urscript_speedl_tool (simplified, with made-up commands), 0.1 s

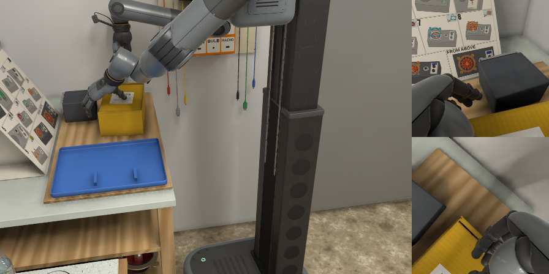R -313 526 1511, 14 71 -69, -15 70 70, 16, tips 17 31 123, 25 63 125, 6 63 125, -14 63 121. L -350 597 1375, 6 85 52, 96 -19 19, 96, tips 19 17 120, 29 -105 124, 6 -107 125, -18 -107 121. Base. Camera 1490, 0 47 88, 100 1 0

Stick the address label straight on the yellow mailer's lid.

right: speedl(in_tool([0.000, 0.000, 0.000, 0.00, 0.00, 0.00]), a=5)
right: rq_move(212)
right: set_thumb([0.000, 0.000, 0.000])
right: set_index([0.000, 0.000, 0.000])
right: set_middle([0.000, 0.000, 0.000])
right: set_ring([0.000, 0.000, 0.000])
left: speedl(in_tool([0.037, 0.012, -0.064, 0.00, 0.00, 0.00]), a=5)
left: rq_move(0)
left: set_thumb([0.000, 0.000, 0.000])
left: set_index([0.000, 0.000, 0.000])
left: set_middle([0.000, 0.000, 0.000])
left: set_ring([0.000, 0.000, 0.000])
set_base([0.000, 0.000, 0.00])
